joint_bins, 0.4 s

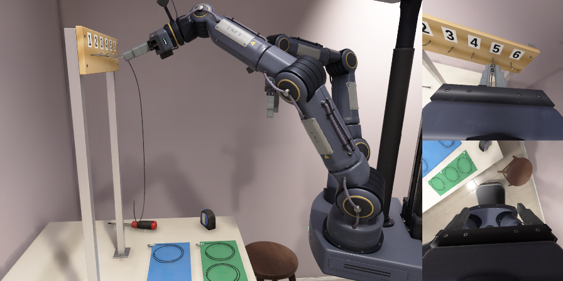R joints -35 12 11 82 -16 101 46, 336 -55 1233, 0 0 -100, 0 -100 0, 110. L joints -8 30 23 40 -73 65 49, 679 299 1412, 82 38 -42, 49 -86 17, 10. Torso joints 524. Camera 175 1049 1395, 32 -92 -24, -94 -34 1

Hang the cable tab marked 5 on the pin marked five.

128 128 128 128 128 128 128 255 129 129 128 127 128 127 127 17 128
